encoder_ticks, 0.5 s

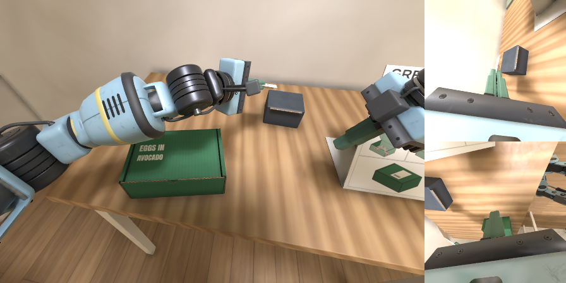R joints 121 68 -73 124 105 -84 -35, 433 -249 1040, 17 34 -93, -98 -1 -18, 0. L joints 102 18 -72 97 -142 38 -40, 612 -111 1059, 60 -75 -28, -33 9 -94, 0. Torso joints 395. Base. Head 1 47. Camera 198 1 1298, 68 1 -74, 1 -100 0
3421,2826,1218,3457,3238,1097,1654,0,3208,2250,1231,3150,436,2484,1592,0,395,0,0,2048,2054,2588

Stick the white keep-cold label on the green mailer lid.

3421,2826,1219,3457,3238,1097,1654,0,3230,2460,1252,3314,587,2459,1524,0,395,0,0,2048,2056,2589
